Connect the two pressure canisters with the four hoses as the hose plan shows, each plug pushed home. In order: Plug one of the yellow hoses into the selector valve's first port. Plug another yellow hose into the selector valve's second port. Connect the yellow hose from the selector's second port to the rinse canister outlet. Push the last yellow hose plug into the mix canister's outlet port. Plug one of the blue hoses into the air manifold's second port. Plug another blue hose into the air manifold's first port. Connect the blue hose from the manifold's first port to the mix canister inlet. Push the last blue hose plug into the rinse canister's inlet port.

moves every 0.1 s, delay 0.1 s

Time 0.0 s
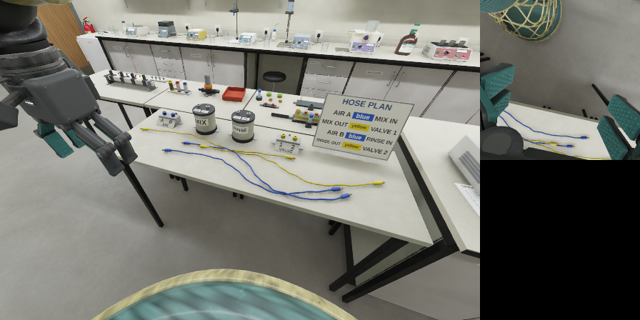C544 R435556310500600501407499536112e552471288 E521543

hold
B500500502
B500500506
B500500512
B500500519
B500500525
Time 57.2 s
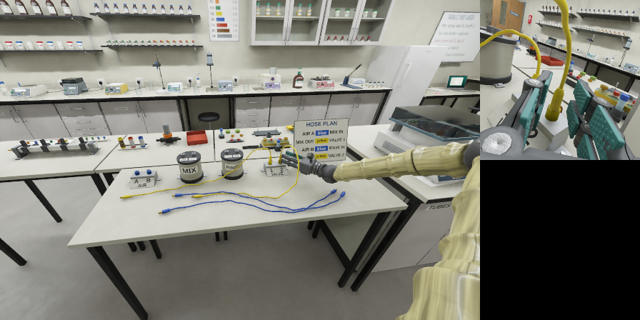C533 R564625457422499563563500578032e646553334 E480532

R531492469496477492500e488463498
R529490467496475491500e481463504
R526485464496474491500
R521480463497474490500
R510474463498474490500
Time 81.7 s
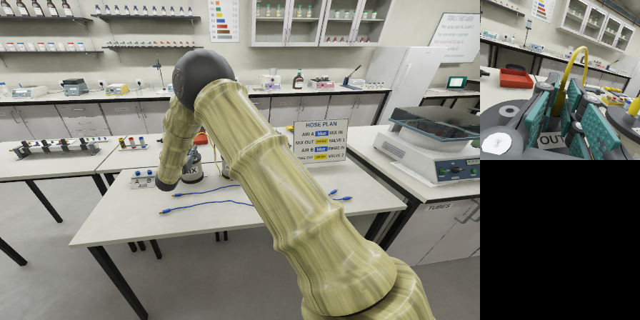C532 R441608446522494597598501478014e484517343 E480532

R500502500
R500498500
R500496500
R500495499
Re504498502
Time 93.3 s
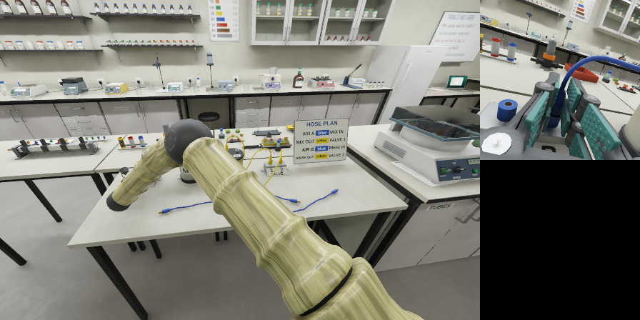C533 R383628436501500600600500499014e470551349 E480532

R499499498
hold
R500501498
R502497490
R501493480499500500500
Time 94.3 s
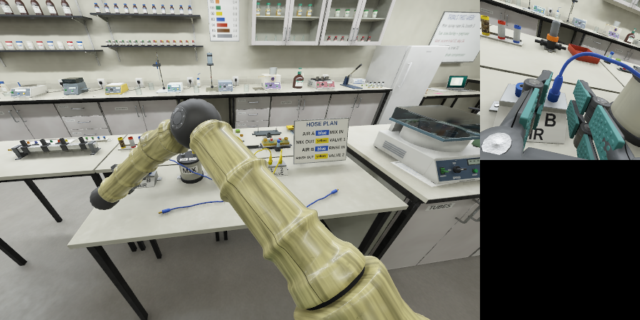C533 R383624422503526597600500497032e476539349 E480532

R504497476474504501500e525487511
R508497477475505502500e526491513
R512496477475506503500e528495515
R517497478475508503500e530498516
R520498480476509503500e530502517
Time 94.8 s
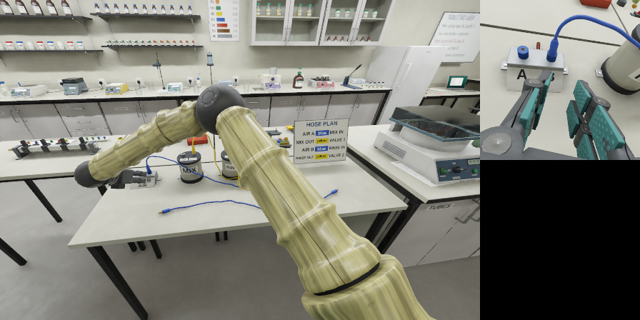C533 R388622409509567574599500488032e490533355 E480532

R523498481476511504500e532505518
R525499481477512505500
R527500482478514506500
R528500483480516507500
R529501484482517507500e537510517
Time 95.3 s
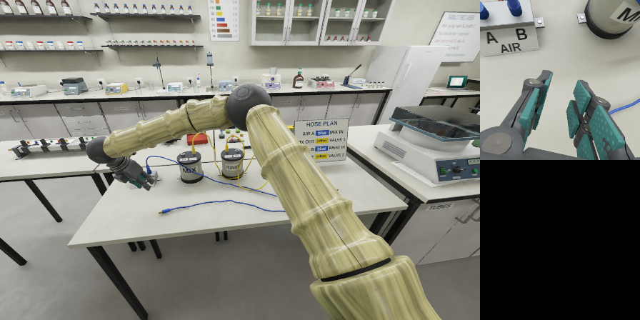C533 R401622398513592538594501466032e507534364 E480532

R530501485483519507500e539513517
R530502485485521508500
R530504485488522508500
R529507485490523507500
R526511487492524506500e535508508
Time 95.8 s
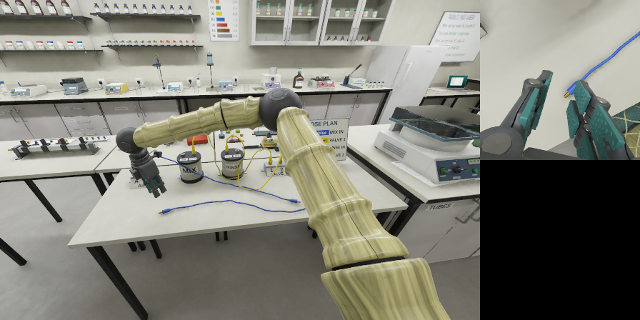C533 R417623390506599509575501434032e528538371 E480532

R519519491494525505500e526511507
R512525494496524504500e515512506
R505523497498518502500
R501518499499512501500
R500511500
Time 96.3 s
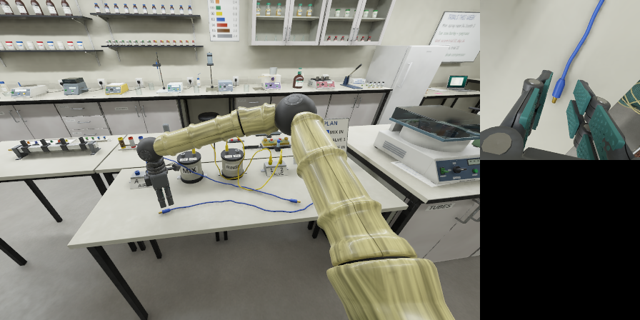C533 R424633386500600500543500410032e540542374 E480532

hold
R500500500500500500500
hold
hold
R499505499
R499511498
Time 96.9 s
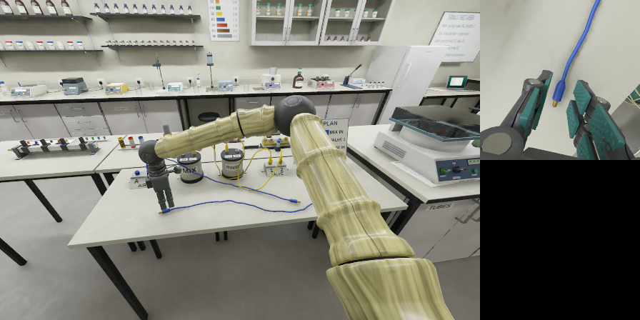C533 R424636386500600500540500408032e539543375 E480532

R500517498e498511503
R500519499
R500516500
R500510500
R501505500
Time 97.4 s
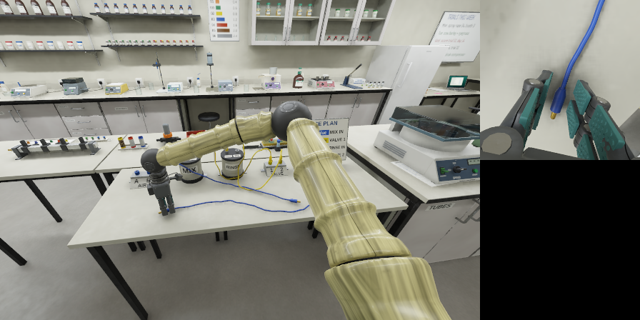C533 R424644386500600500540500409032e538548376 E480532

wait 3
R499499499
hold
hold
R499499499
hold
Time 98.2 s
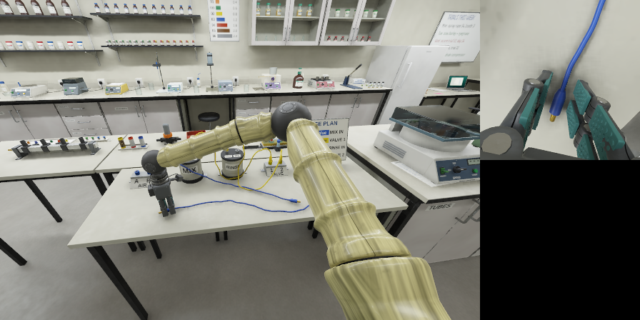C533 R424645386500600500540500409032e538548376 E480532

hold
hold
R500500500500501500468
hold
R500500500500500500500
hold
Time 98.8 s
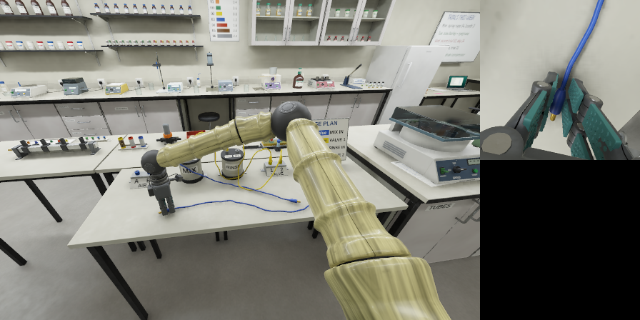C533 R424645386500600500540500408014e538548376 E480532

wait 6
R500500500
hold
hold
R500489500
R499478501501498498500e500490497
R496471504504492492500
R491472507507487486500
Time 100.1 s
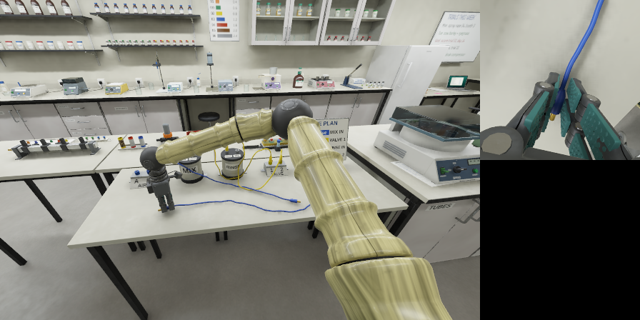C533 R424640386501600501541500409014e538545375 E480532

R483475512510484483500
R478481515511483483500e448485483
R475484518513483484500e448490482
R475488519514483485500
R473488519515483486500
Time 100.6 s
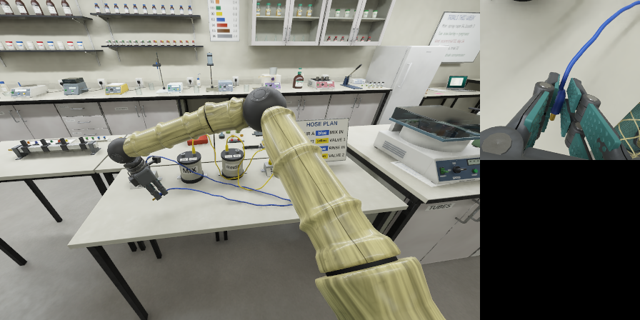C533 R415628393526594521565500424014e514536367 E480532

R471488519515483488500
R472490519516483489500e461495479
R473491520517483489500e464497479
R472491520518483490500e466497479
R471490519519483491500e470496479
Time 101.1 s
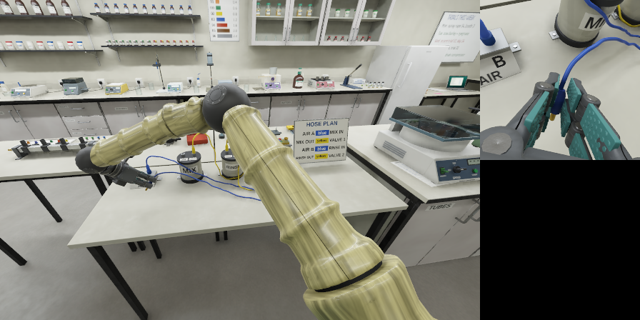C533 R400622404534576555585500447014e491533355 E480532

R472491520519482492500e473497481
R472492520519482494500e477498483
R473492521519483495500e480500485
R472492521519483496500e481502486
R472493521520482497500e485507492
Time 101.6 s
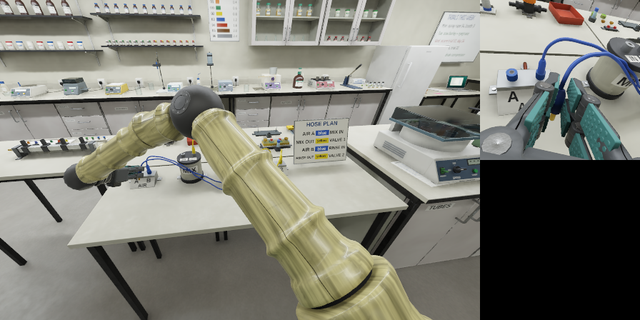C533 R385617415521547585597500476014e477532346 E480532

R472494521520482498500e492515502
R474496523520483500500e493518503
R476500524520483501500e490518500
R481504521517485501500e491518501
R488508519513488501500e494518503
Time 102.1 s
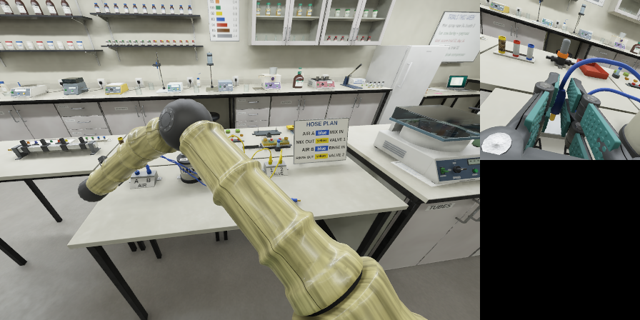C533 R371614427493512599600501507014e471540345 E480532

R494509516508492501500
R498509511
hold
hold
hold
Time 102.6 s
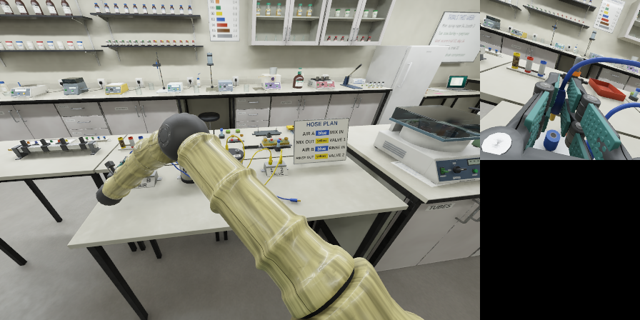C533 R367618434481500598598500519014e469546346 E480532

hold
hold
R501501500
R504505501
R508509501
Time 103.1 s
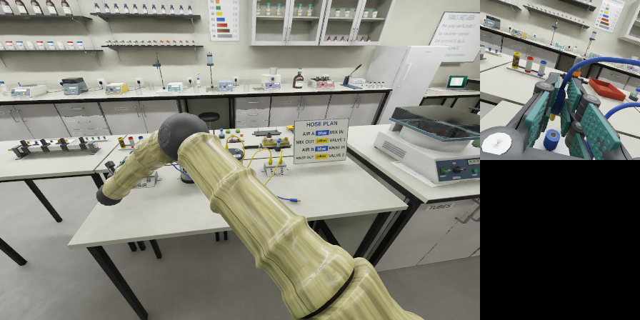C533 R367618434481500598598500519014e469546346 E480532

R506510500
R502509499
R500508499
R500506500e500507503
R500505500
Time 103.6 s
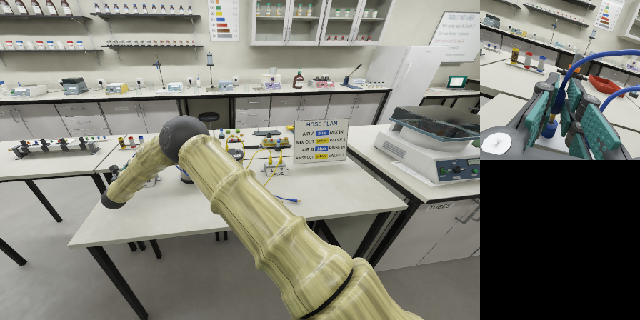C533 R369623434481500598598500519014e469549347 E480532

R500505500
R500505499
R500506500
R500505501
R500503500
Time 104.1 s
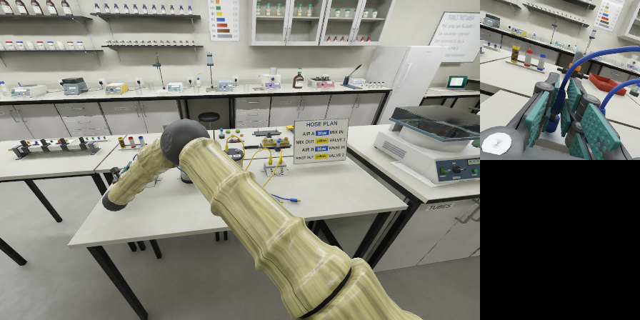C533 R369626434481499598598500519014e469551347 E480532

hold
hold
R500508500
R500514500
R500522500e497516502
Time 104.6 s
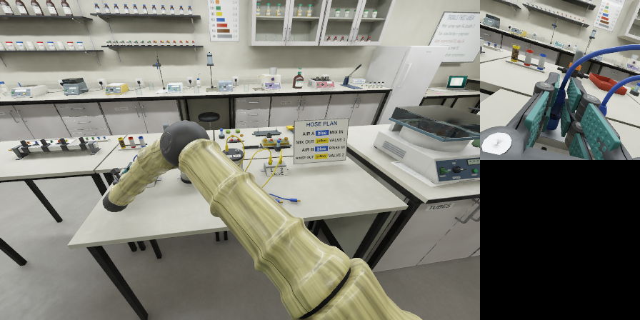C533 R369627434482499598598501518014e468551347 E480532

R500529500e497520503
R500529501e497517502
R499528501496500498500e499512502
R499518501e501501501
R499506501e503493501
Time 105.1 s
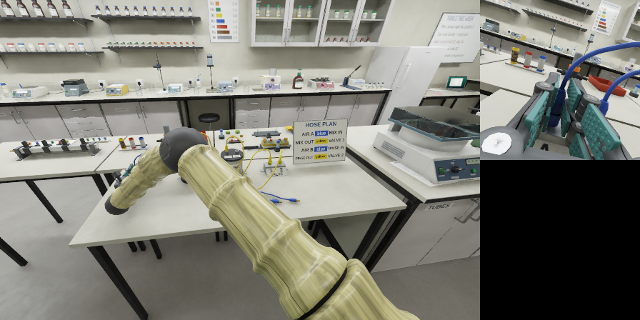C532 R369628435482495598598501518014e466556349 E480532

R500501501e503492501
R500499501e503495501
R499498500
hold
hold
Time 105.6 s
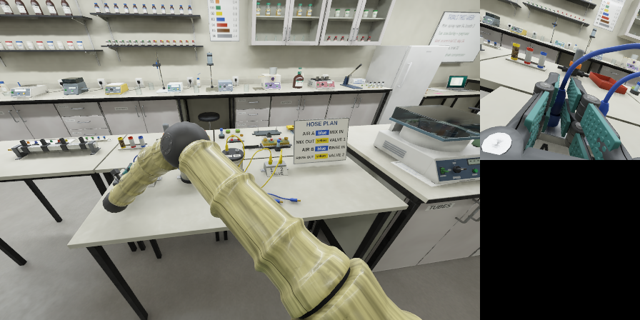C533 R369628434482500598598500518014e468552347 E480532

R499500500500500500518
hold
R500501499
R501501497
R503497487
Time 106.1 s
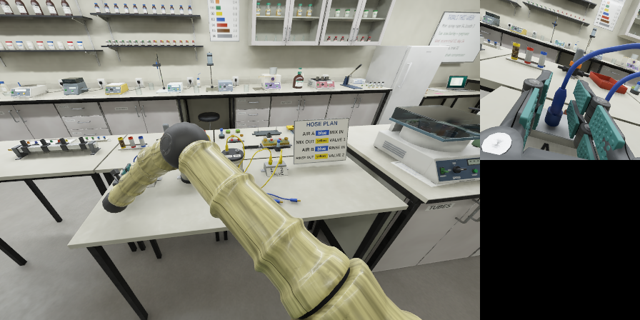C533 R369628434482500598598500518032e468552347 E480532

R505494474499501500500e501483495
R509492459494509500500e500479492
R512491449489516499500e502485497
R514489445487521499500e505493502
R517487448486523500500e503494500
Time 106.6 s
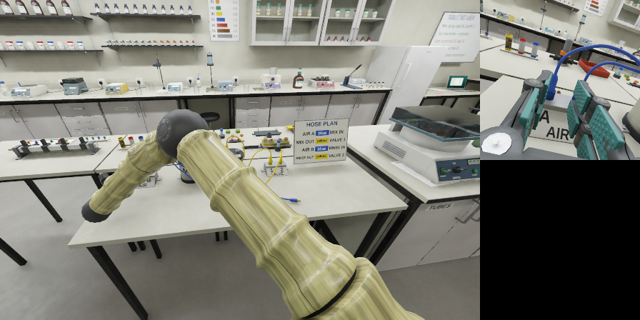C533 R374624414497511599600500503032e469544345 E480532

R522481453486524501500e502489497
R526475458487524502500
R530470467487524504500e507478496
R532466475488525505500e512479500
R534463483489525505500e514476499
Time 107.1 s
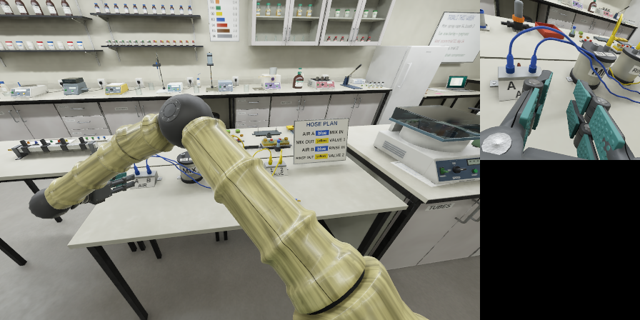C533 R387612392536536586592501461032e472536344 E480532

R536464488489525505500e512466490
R539467491490526506500e512459484
R542472492492526507500e515460485
R545478495493526508500e520465490
R547483496493526509500e525469495
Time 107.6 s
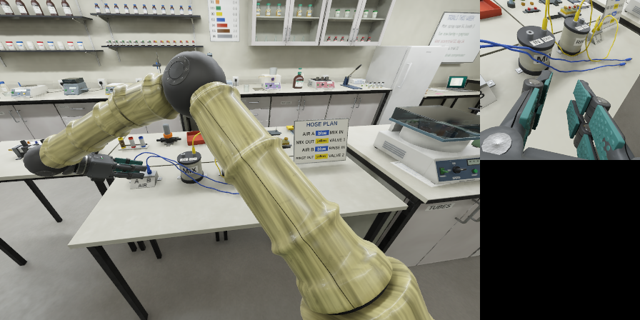C533 R408595386563555555565501424032e480517339 E480532

R547486497494526509500e527471496
R547489496495526509500e526471494
R546491496496526509500e529474497
R545493497497526509500
R545495499497526509500
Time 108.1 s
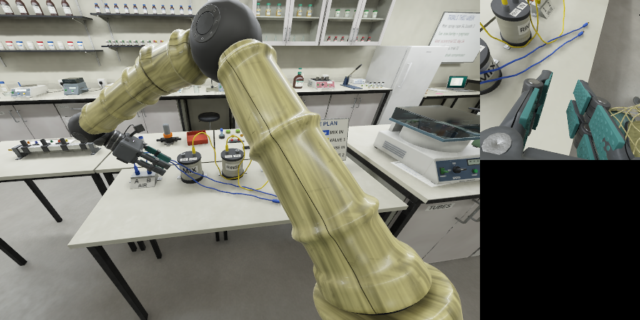C533 R434589384569570517523501403032e495501336 E480532

R545496499498527509500
R544498498499527508500
R543498498500526508500e550490509
R542499499501526508500e552491508
R539500499502524507500e548491504
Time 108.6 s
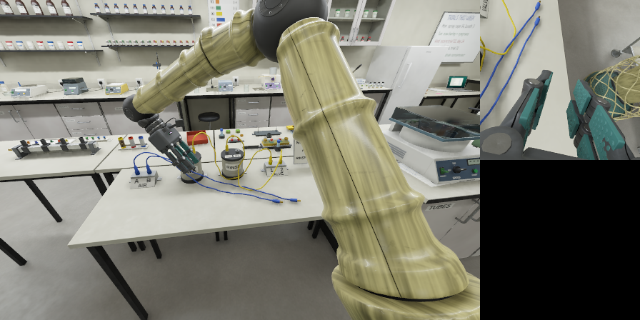C533 R458587383557581485475500403032e521493341 E480532

R524500499501515504500
R507499499500506501500
hold
hold
R518501500502510502500
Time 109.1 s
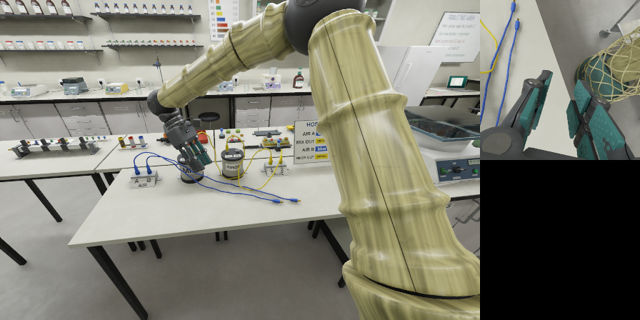C533 R466587383549584477457500410032e534491342 E480532

R535501500503521505500
R542501499504526507500
R539501500504526506500e551491493
R536502500504526504500e548493491
R536503500505525503500e545492487
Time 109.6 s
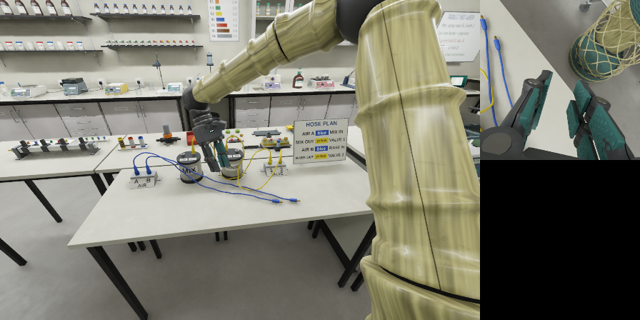C533 R484588383530589466425500434032e553486339 E480532

R538503500505525503500
R538503500505526503500
R537505500506526502500
R536505500506525501500
R535506500505525500500e532493478
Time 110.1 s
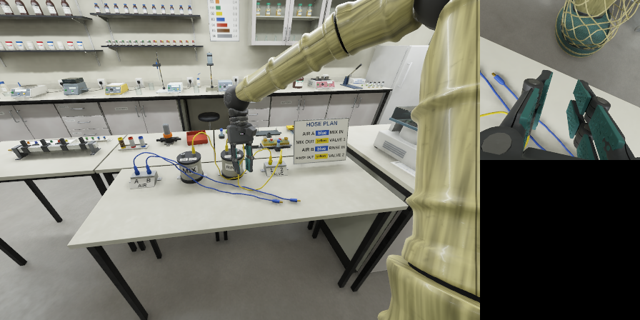C533 R505591383507594467403500478032e576482330 E480532

R534507500505526500500e528494478
R534509501506526499500e523492477
R533510500506525498500
R531512500505525498500
R530515500504526498500
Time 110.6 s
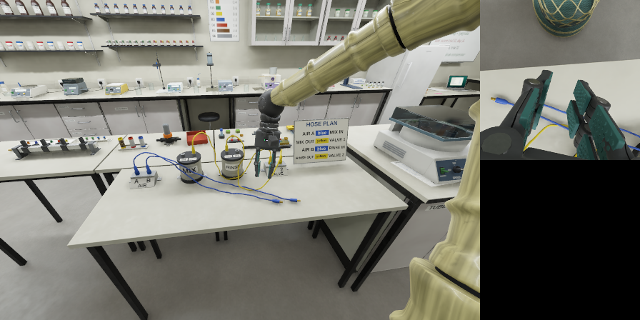C533 R524596383493597477404500527032e591478317 E480532

R529518501504526497500
R526521501505525497500e494491488
R519525500504525496500e487493495
R514528500503526496500
R507531501503526496500
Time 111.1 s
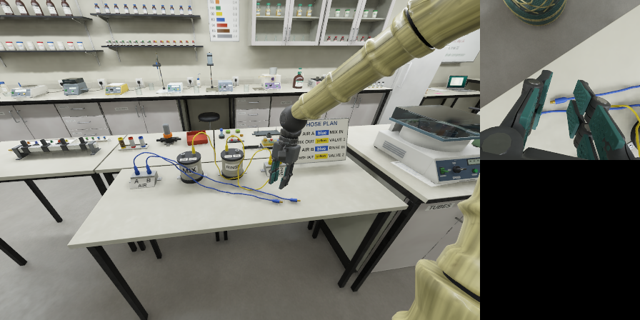C533 R538608384489599489428500570032e589473311 E480532

R502532500503526496500
R500532501503526496500
R500532503502525495500
R500531506501525495500e458506521
R499529510501526496500
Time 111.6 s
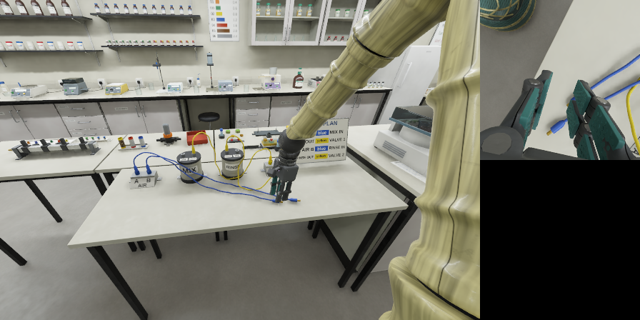C533 R539626385494600497470501595032e568472318 E480532

R498523517501526496500
R496515523501525496500
R495508524501520497500
R497503521500514498500
R499500512500507499500
